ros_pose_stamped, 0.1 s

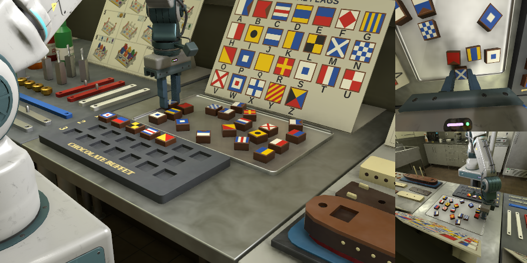R 608 310 27, 1 0 -100, -100 -6 -1, 29. Camera -62 -542 423, 61 68 -41, 74 -67 -2
pose: {position: {x: 0.6084, y: 0.3103, z: 0.0272}, orientation: {x: -0.729, y: 0.684, z: -0.003, w: 0.001}}
gripper: {position: 0.0287}

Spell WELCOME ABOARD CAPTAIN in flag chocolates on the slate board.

pose: {position: {x: 0.6073, y: 0.3085, z: 0.0500}, orientation: {x: -0.726, y: 0.687, z: -0.001, w: 0.004}}
gripper: {position: 0.0000}
